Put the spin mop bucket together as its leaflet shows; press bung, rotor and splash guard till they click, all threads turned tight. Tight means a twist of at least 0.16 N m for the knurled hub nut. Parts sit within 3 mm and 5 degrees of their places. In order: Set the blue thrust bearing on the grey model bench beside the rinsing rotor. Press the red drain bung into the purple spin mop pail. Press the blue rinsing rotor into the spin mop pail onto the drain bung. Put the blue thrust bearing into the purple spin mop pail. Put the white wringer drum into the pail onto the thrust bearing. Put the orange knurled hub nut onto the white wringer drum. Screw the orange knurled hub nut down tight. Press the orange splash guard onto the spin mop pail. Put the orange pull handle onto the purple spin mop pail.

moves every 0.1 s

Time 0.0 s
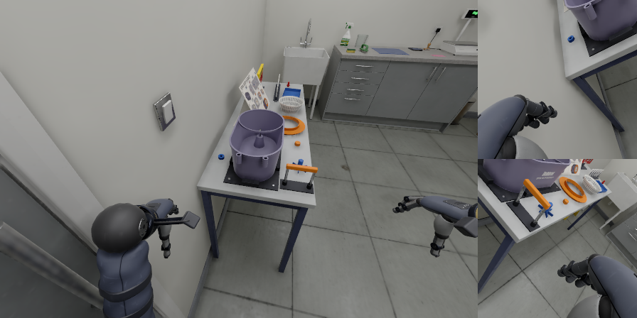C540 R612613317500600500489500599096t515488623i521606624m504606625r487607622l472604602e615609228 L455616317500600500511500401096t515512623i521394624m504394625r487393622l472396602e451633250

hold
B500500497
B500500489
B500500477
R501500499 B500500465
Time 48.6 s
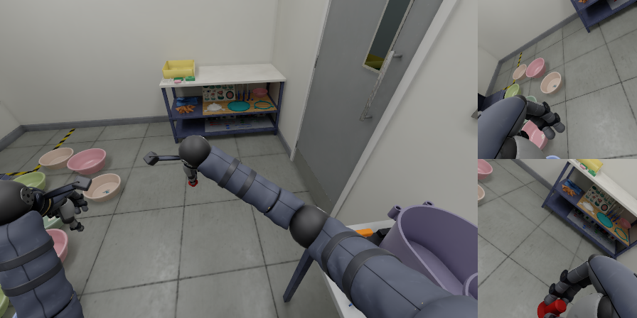C540 R461616363492600499477499597006t515536624i524557625m506557625r490543556l478542551e539597309 L394612324500600500549500413047t515484624i524422625m506422625r490460566l479462559e420627259

B567500500
B564500500
B561500500
B556500500
B551500501
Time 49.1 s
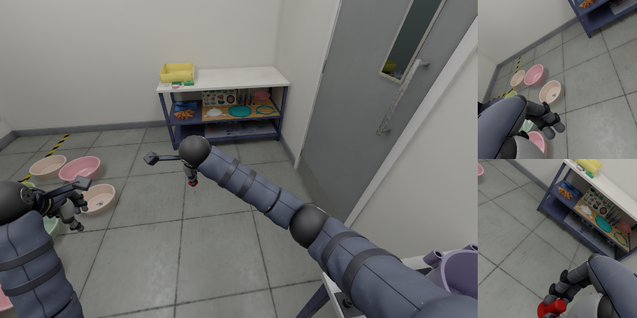C540 R461616363492600499477499597006t515536624i524557625m506557625r490543556l478542551e539597309 L394612324500600500549500413047t515484624i524422625m506422625r490460566l479462559e420627259

B545500501
B538500500
B531500500
B524500500
B517500500
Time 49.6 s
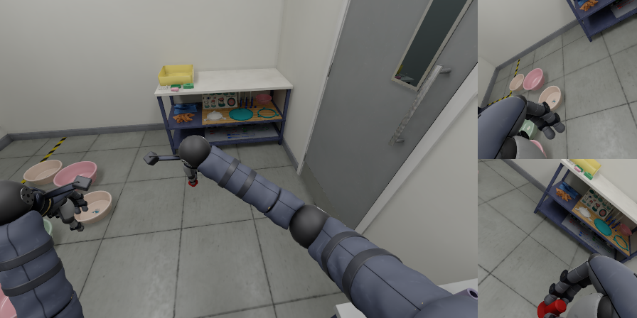C540 R461616363492600499477499597006t515536624i524557625m506557625r490543556l478542551e539597309 L394612324500600500549500413047t515484624i524422625m506422625r490460566l479462559e420627258

B509500500
B502500498
B499500493
B499500486
B500500479
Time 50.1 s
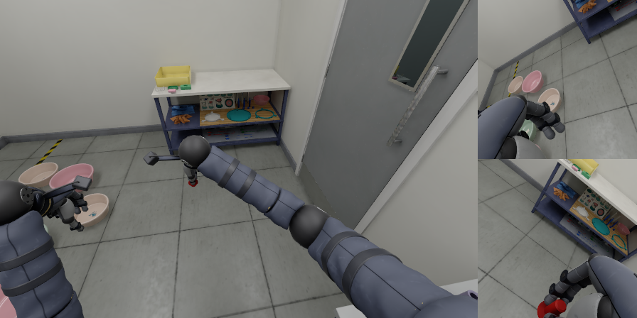C540 R461615363492600499477499597006t515536624i524557625m506557625r490543556l478542551e540597310 L394611324500600500549500413047t515484624i524422625m506422625r490460566l479462559e420627260

L502501502 B500500471
B500500464
R502499500 L501499500 B500500458
B500500452
L501499500 B500500446
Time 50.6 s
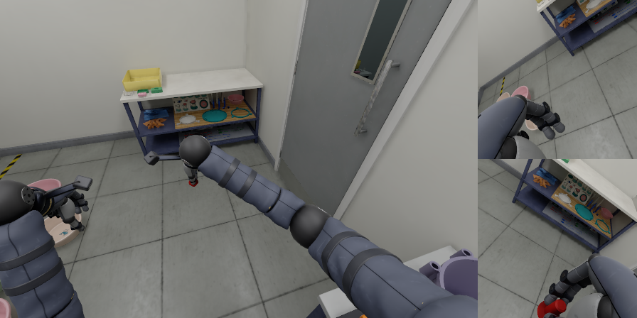C540 R461615363492600499477499597006t515536624i524557625m506557625r490543556l478542551e540597309 L394611324500600500549500413047t515484624i524422625m506422625r490460566l479462559e420627259

L501500501 B500500441
B500500436
R501500500 B500500431
B500500427
B500500424
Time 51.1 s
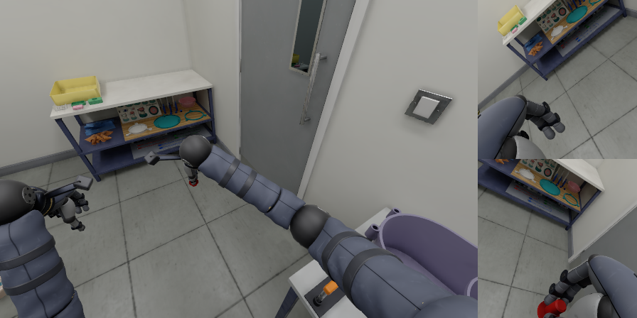C540 R461615363492600499477499597006t515536624i524557625m506557625r490543556l478542551e540597309 L394612324500600500549500413047t515484624i524422625m506422625r490460566l479462559e420627259

L501500500 B500500421
B500500418
B500500417
B500500416
B500500416
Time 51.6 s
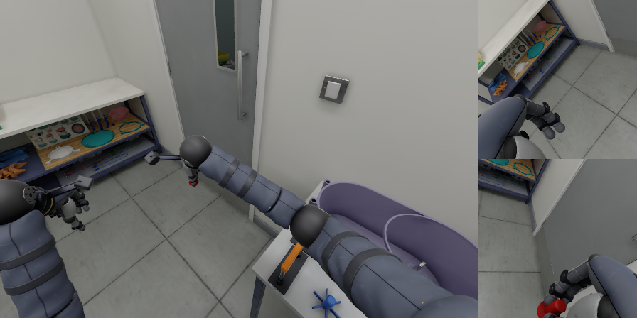C540 R461616363492600499477499597006t515536624i524557625m506557625r490543556l478542551e540597309 L395612324500600500549500413047t515484624i524422625m506422625r490460566l479462559e420627259

B500500416
B500500417
B500500418
B500500420
B500500423
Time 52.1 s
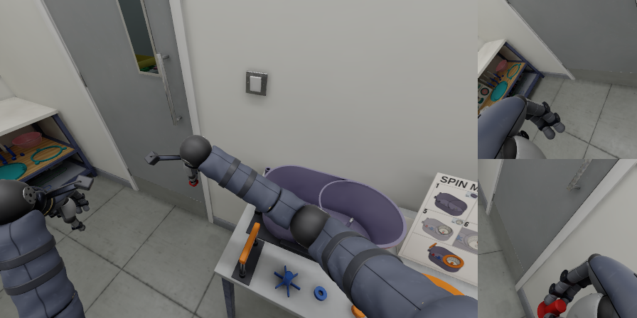C540 R461616363492600499477499597006t515536624i524557625m506557625r490543556l478542551e540597309 L395612324500600500549500413047t515484624i524422625m506422625r490460566l479462559e420627259

B500500427
B500500431
B500500436
B500500441
B500500447
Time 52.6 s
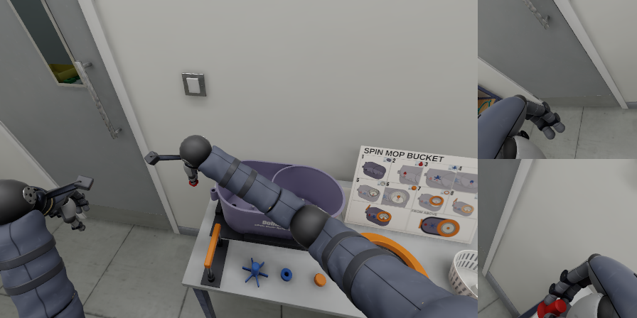C540 R461615363492600499477499597006t515536624i524557625m506557625r490543556l478542551e540597309 L395612324500600500549500413047t515484624i524422625m506422625r490460566l479462559e420627259

L499500499 B500500452
B500500458
R499500499 B500500465
B500500472
B500500479
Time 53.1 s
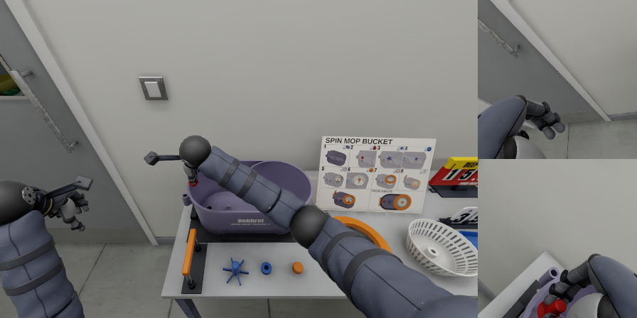C540 R461616363492600499477499597006t515536624i524557625m506557625r490543556l478542551e539598309 L394612324500600500549500413047t515484624i524422625m506422625r490460566l479462559e420627259

L499499499 B500500486
R499500500 B500500493
L499500499
hold
hold
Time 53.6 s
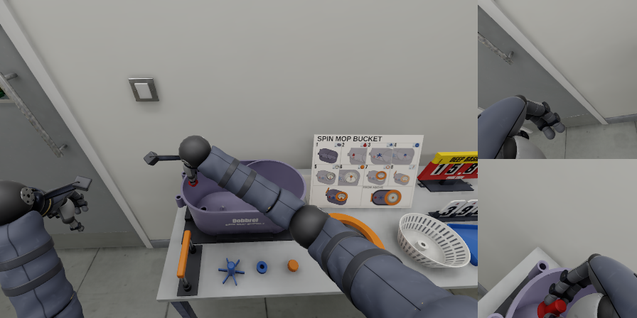C540 R461616363492600499477499597006t515536624i524557625m506557625r490543556l478542551e539597309 L394612324500600500549500413047t515484624i524422625m506422625r490460566l479462559e420627259

hold
R504502503t500511496m499491495
R507504506500501500500e508497504
R508504507e510494506
R506502507500501500500e508494505
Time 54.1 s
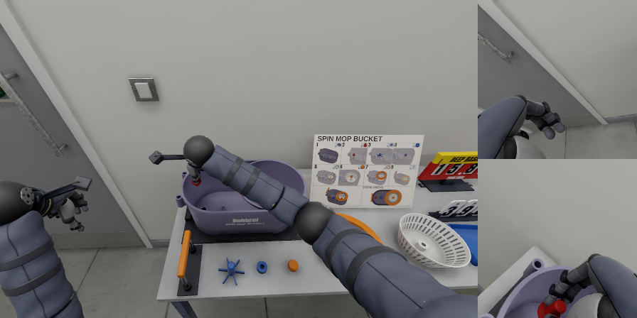C540 R463617365493600499478499598006t515535624i524556625m506556624r490543556l478542551e542596310 L394611324500600500549500413047t515484624i524422625m506422625r490460566l479462559e420627259

R504501504e504497502
Re502499501
hold
hold
R500513500
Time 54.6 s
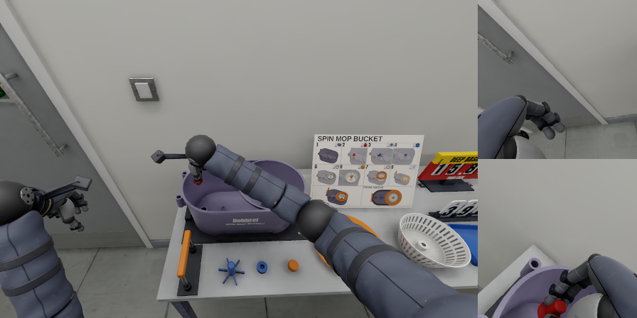C540 R464617366492600499479499598006t515535624i524556625m506556624r490543556l478542551e543595311 L394611324500600500549500413047t515484624i524422625m506422625r490460566l479462559e420627259

R499527500
R500541500
R499547500
R500551500
R500549499
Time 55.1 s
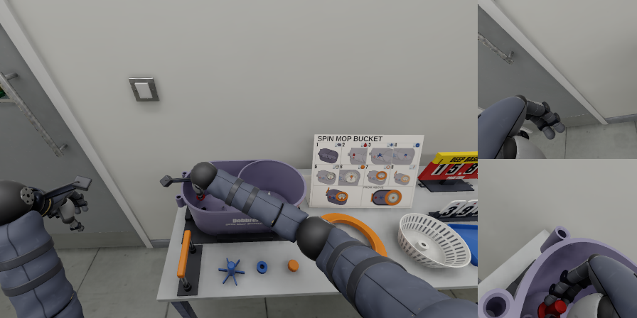C540 R464641366493600499479500598006t515535624i524556625m506556624r490543556l478542551e544604305 L394611324500600500549500413047t515484624i524422625m506422625r490460566l479462559e420627259

R500541499e499511491
R500531500500500500500e498506494
R500521500t501513496m500493496e498504496
R500514499
R500510500
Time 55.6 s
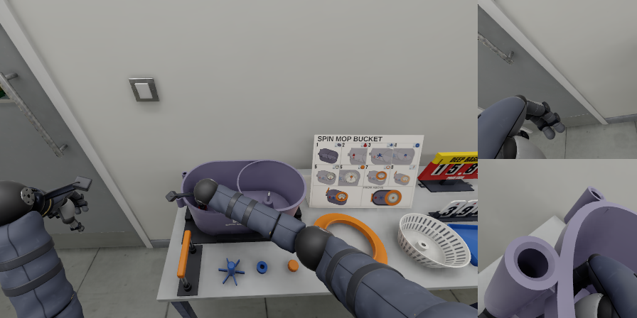C540 R464655366493600499479500598007t515535624i524556625m506557624r490543556l478542551e543608302 L394612324500600500549500413047t515484624i524422625m506422625r490460566l479462559e420627259

R500510500
R500512499
R500515499
R500517499
R500521498t502516495m500495499
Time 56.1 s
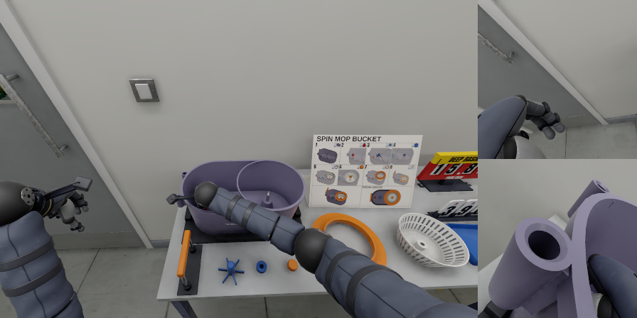C540 R463657367492600500479498598007t514534624i524555625m506557623r490543556l478542551e542609302 L394611324500600500549500413047t515484624i524422625m506422625r490460566l479462559e420627260

R500524497
R500525497
hold
hold
R500525498
hold
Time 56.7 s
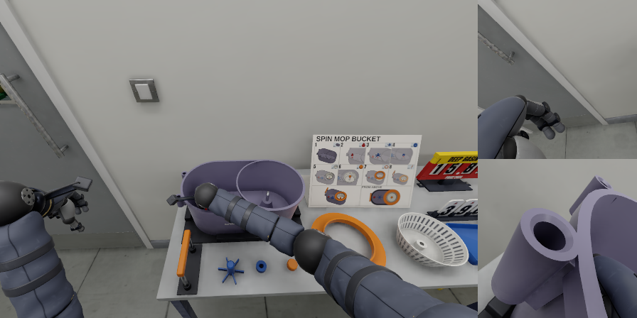C540 R463658367492600500479498598007t514535624i524556625m505558624r490543556l478542551e541609302 L394611324500600500549500413047t515484624i524422625m506422625r490460566l479462559e419628260

R500524498
R500518499
R500510500
R500503501
R500497501
R500496501
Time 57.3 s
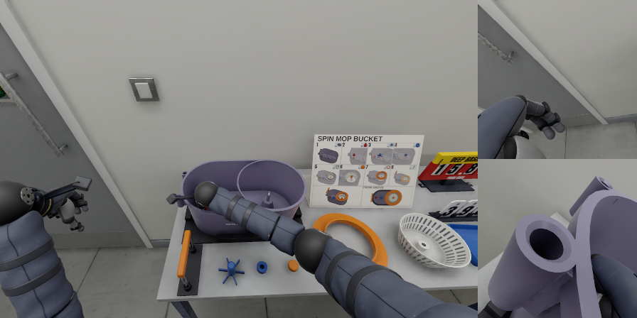C540 R464657366493600499479500598007t514535624i524556625m506558625r490543556l478542551e542609301 L394611324500600500549500413047t515484624i524422625m506422625r490460566l479462559e420627259

hold
hold
L501500500
Rt502513496 L501500500
R501498500t501506499i499497499m500497499
R501499500t500499500i500501500m500501500
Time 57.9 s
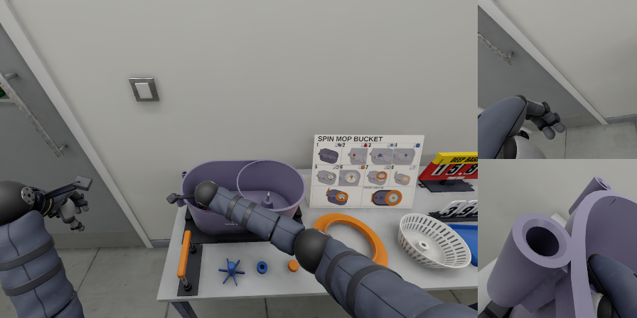C540 R464657366493600499479500598008t514535624i524557626m506558625r490543556l478542551e543609301 L394612324500600500549500413047t515484624i524422625m506422625r490460566l479462559e420627259

R501499500500499500500t500498500i500502500m500502500
R501499499500498500500t500497500i500503500m500503500
R501490499t500497500i500503500m500504500
R501477499t500492500i500510500m500509500r500499502l500499501e505493508
R499461500i499510499m500507500r500500504l500500503 L499500499
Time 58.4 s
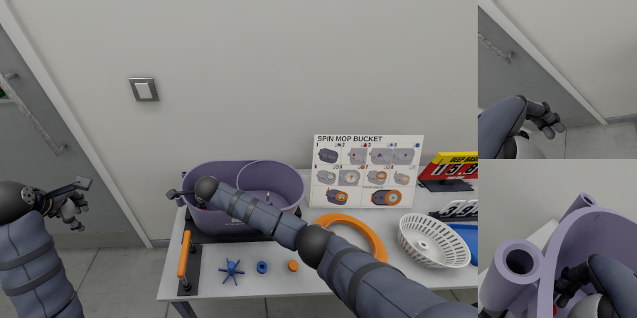C540 R464650366493600499477499597022t514528624i524565626m506566625r490543557l478541552e544607303 L394612324500600500549500413047t515484624i524422625m506422625r490460566l479462559e420627259

R499450499i499507500r500499504l500499503
R500445499t501498500i500502500r500497504l501498506
R501445500i500499500r500497504
R501454500r500498504
R500465500r500500502l500500502e498483510
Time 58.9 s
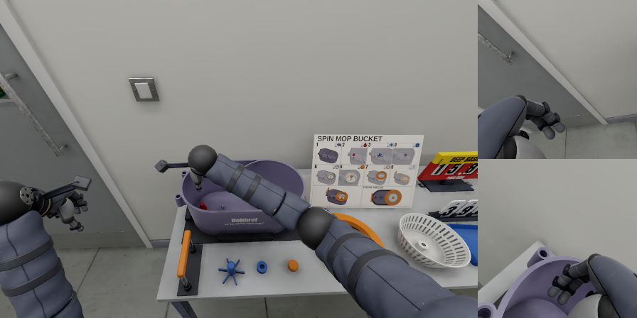C540 R464623366493600499477499597029t515525624i524569625m506569625r490540564l479539558e544599309 L394611324500600500549500413047t515484624i524422625m506422625r490460566l479462559e420627259

R500480500r500500502
hold
Rr500500502l501500501
hold
R500500500t500498500i500501500m500502500
R503495494500499499500t500496500i500504500m500505500
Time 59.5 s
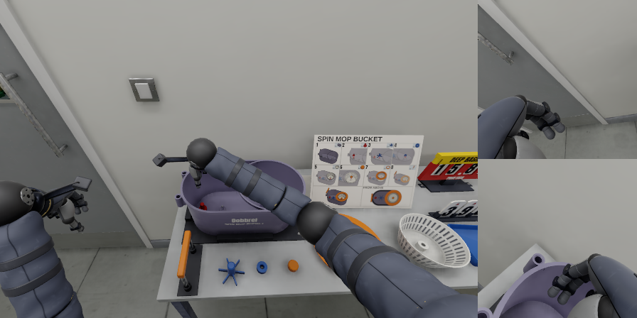C540 R464620366493600499477500597030t515524624i524569625m506570625r490540566l479539560e544596311 L394612324500600500549500413047t515484624i524422625m506422625r490460566l479462559e420627259

R507488486499497498500t500496500
R514487474499495497500i500503500
R520490463499494496500
R523495457499493495500e528502501
R523498455499493495500e534490507
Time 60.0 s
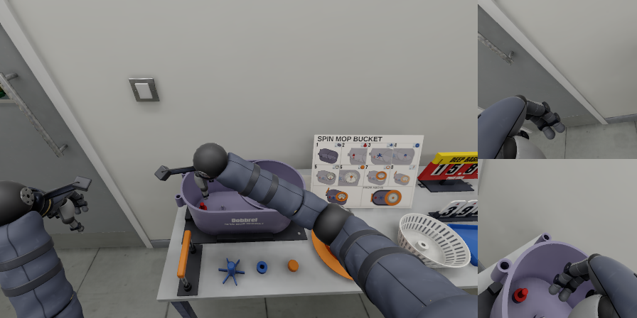C540 R473614348500600498467502594037t515521624i524573625m506573625r490540566l479539560e553598311 L394612324500600500549500413047t515484624i524422625m506422625r490460566l479462559e420627259

R523502455498493495500e532489506
R524505455498493494500
R523508455498493494500
R522512456499493495500
R521519458499493495500
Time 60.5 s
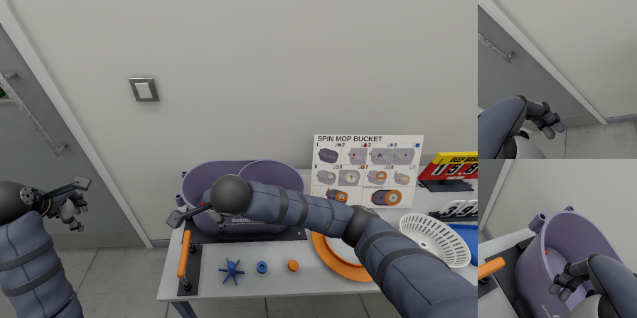C540 R486618324509600497456507589037t515521624i524573625m506573625r490540566l479539560e567598309 L394611324500600500549500413047t515484624i524422625m506422625r490460566l479462559e420627259

R520525462499493495500
R517533469499493495500
R512539476499493495500e516511487
R507537485499494495500
R502529494500496497500
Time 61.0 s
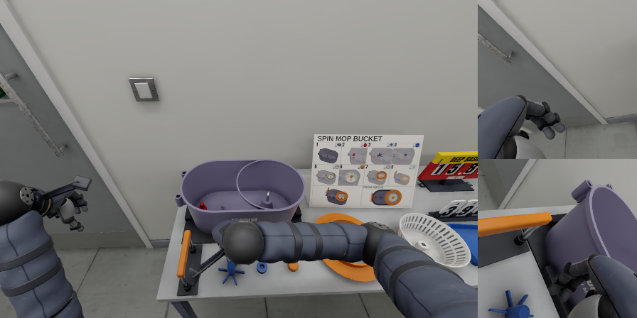C540 R493636311518598497446512583037t515521624i524573625m506573625r490540566l479539560e575605302 L394611324500600500549500413047t515484624i524422625m506422625r490460566l479462559e420627259

R500518498500498499500
hold
hold
hold
hold
R500510500500500499500
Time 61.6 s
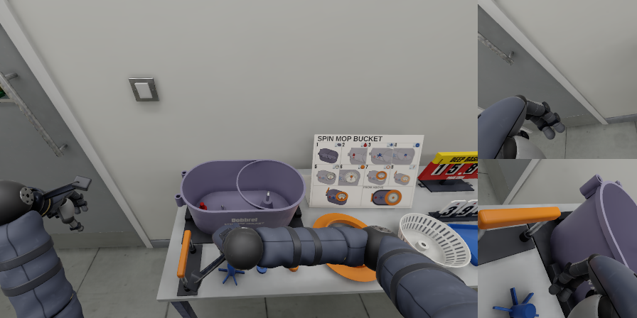C540 R493639311519598498445512583037t515521624i524573625m506573625r490540566l479539560e576606301 L394611324500600500549500413047t515484624i524422625m506422625r490460566l479462559e420627259

R501522500
R501530499
R500532500
R500528500
R500521500e503503495
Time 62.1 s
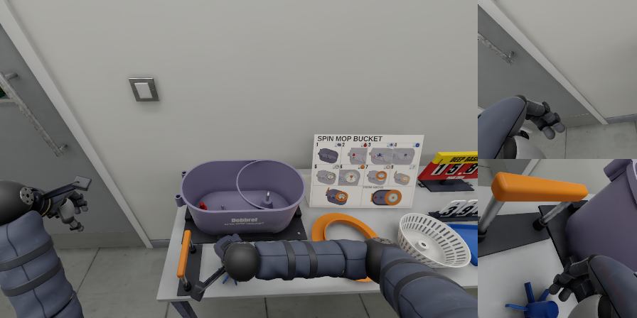C540 R493655311520598498445513583037t515521624i524573625m506573625r490540566l479539560e578610296 L394611324500600500549500413047t515484624i524422625m506422625r490460566l479462559e420627259

R500511500
hold
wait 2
Rt500506500i500495500m500495500
hold
Rt500506500i500495500m500495500
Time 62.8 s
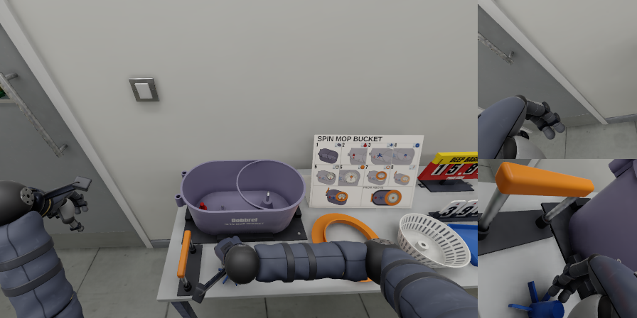C540 R493657311520598498445513583030t515525624i524569625m506570625r490540566l479539560e578611296 L394612324500600500549500413047t515484624i524422625m506422625r490460566l479462559e420627259

Rt500505500i500495500m500495500
Rt500504500i500495500m500495500
Rt500504500i500495500m500495500
Rt500504500i500495500m500495500
Rt500499500i499500500m500495500
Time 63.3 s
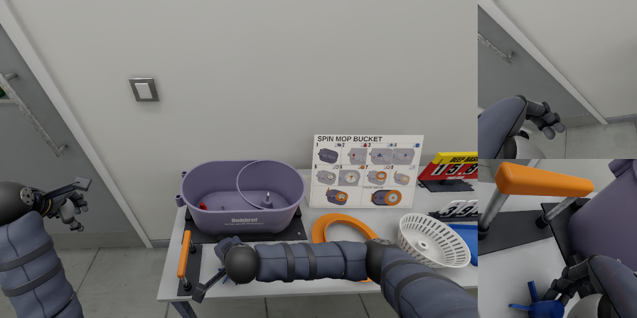C540 R493657311520598498445513583019t515529625i524564626m506563626r490540566l479539560e578611296 L394612324500600500549500413047t515484624i524422625m506422625r490460566l479462559e420627259

Rt500505499i499498499m500498499
Rt501513496i499495498m500496497r500501498l500500498
Rt502517495i499493498m500495497r500500497
Ri499493498r500500497l501500497
R500493500i499492498m500494498r500500497
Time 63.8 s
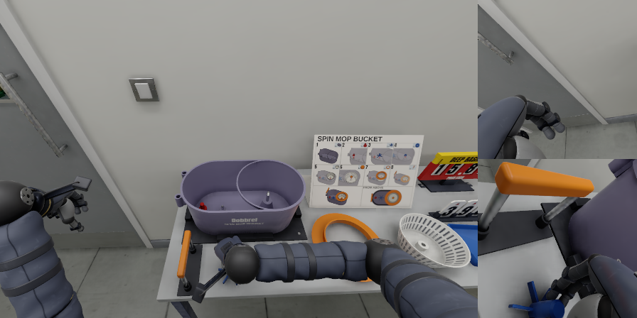C540 R493657311519598498445513583017t515531624i523563625m506562625r490540564l479539558e578611296 L394612324500600500549500413047t515484624i524422625m506422625r490460566l479462559e420627259

R500480500r500500497l501501497
R500465501r500500497
R500455502i499491497m500493497r500500497l500500498
R499449504499499500500t502516495m500492497r500501497l500500498e491482519
R498447506t502518494i498490496m500491496l500500498e489479522
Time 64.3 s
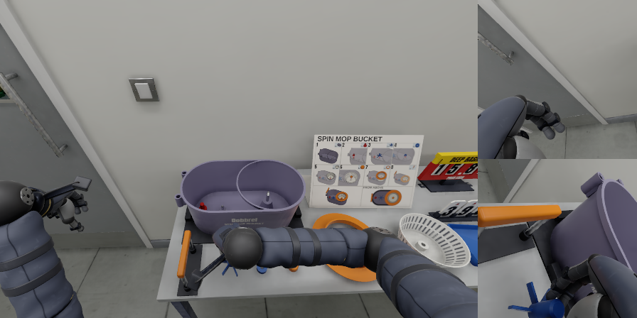C540 R493637312519598498445513583017t515531624i524563625m506562625r490540559l479540554e576605302 L394612324500600500549500413047t515484624i524422625m506422625r490460566l479462559e420627259

R498447511500499499500t502519494i498489497r500501498l500501498
R497448515500499499500r500501498l500501498e489469525
R496451521500498500500e495453528
R495455528500498500500r499501499l500501499e499451525
R494462536500498500500e498463517
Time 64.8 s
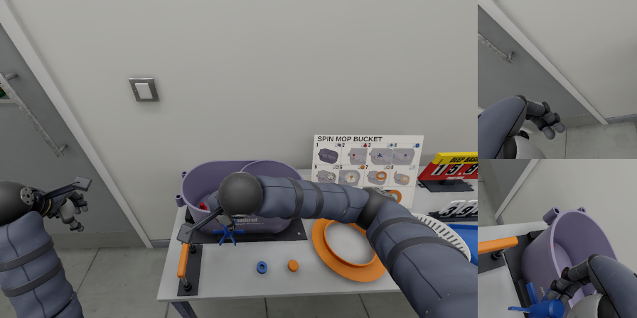C540 R491610322520598498443513581016t515531624i524563626m507562625r490541557l478541552e572586315 L394612324500600500549500413047t515484624i524422625m506422625r490460566l479462559e420627259

R492471543500497500500e496475511
R491481548500496500500r500502499
R490491551500496500500
R490499552500496500500
R491506553501496501500
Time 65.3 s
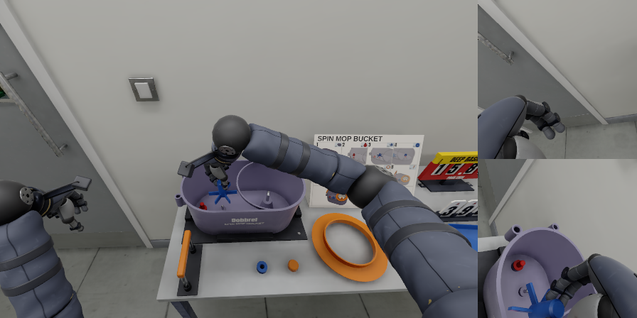C540 R486601348520598499438514577016t515531624i524563626m507562625r490543556l478542551e567576319 L394611324500600500549500413047t515484624i524422625m506422625r490460566l479462559e420627259

R491514550501496501500
R492522544501497500500
R494527531501498500500t503519493
R497528515
R499522503
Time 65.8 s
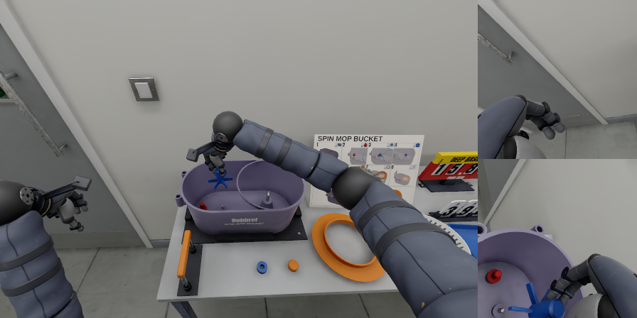C540 R483612367520598500434514574016t515531624i524563626m507562625r490543556l478542551e562578319 L394611324500600500549500413047t515484624i524422625m506422625r490460566l479462559e420627259

R501510500
hold
hold
R500501499
R500508499501500501500
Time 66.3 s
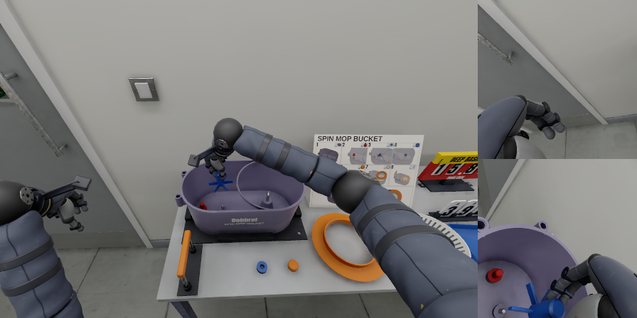C540 R483615368520598500434513574016t515531624i524563626m507562625r490543556l478542551e562580319 L394611324500600500549500413047t515484624i524422625m506422625r490460566l479462559e420627259

R501520499502501503500
R502534499502502504500
R502546498502503505500
R501550498502502504500
R501546499501501503500t504519494i498489496
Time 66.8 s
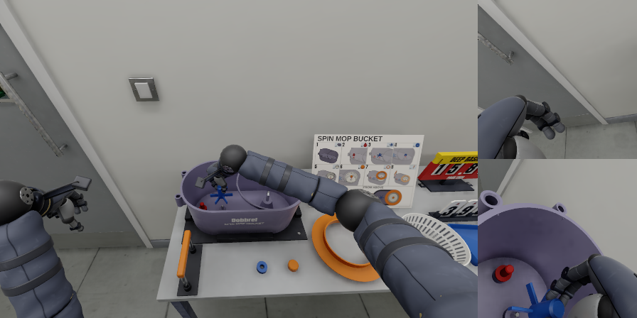C540 R483634367513599503436506576016t515531624i524563626m507562625r490543556l478542551e565591313 L394611324500600500549500413047t515484624i524422625m506422625r490460566l479462559e420627259

R500536500
R500523499
R500515499501500500500
R500512500
R500512500
